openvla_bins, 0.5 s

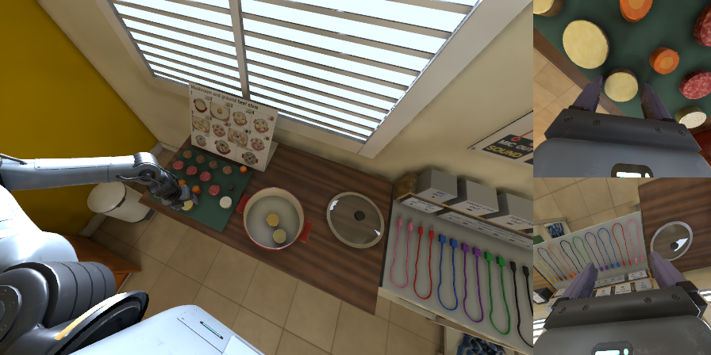R 552 225 292, 0 44 90, -88 -43 21, 94. L -347 114 773, 0 44 90, 94 -31 15, 68. Base. Head 29 64. Camera 1557, 0 -44 -90

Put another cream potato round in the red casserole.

128 128 128 128 128 128 255 128 128 129 128 128 128 132 128 128 128 128 128
